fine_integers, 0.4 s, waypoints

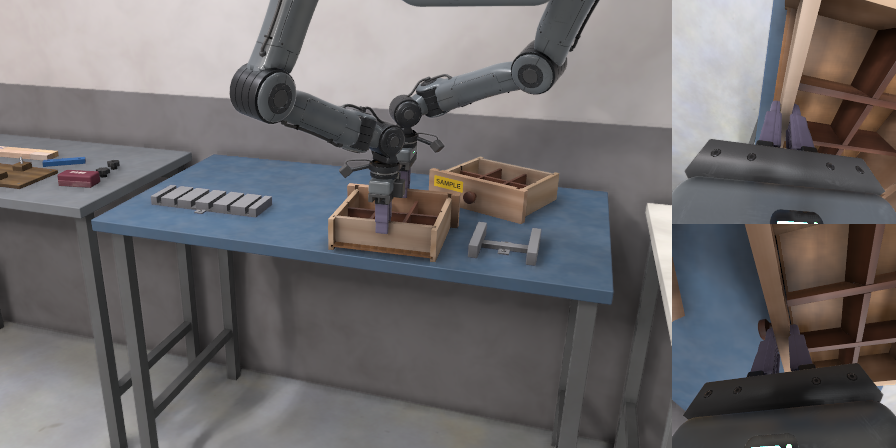R 376 62 83, 2 0 -100, -95 32 -2, 18. L 180 128 65, 0 0 -100, 95 -31 0, 13. Base. Camera -1285 261 654, 93 -2 -37, -2 -100 -1
37571,6241,8292,-18274,25358,-211,1833,17962,12844,6492,-25450,-18400,36,1323,0,0,0

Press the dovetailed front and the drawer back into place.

37779,6269,8193,-18278,25352,-198,0,17780,12874,5789,-25444,-18404,37,0,-2,2,0
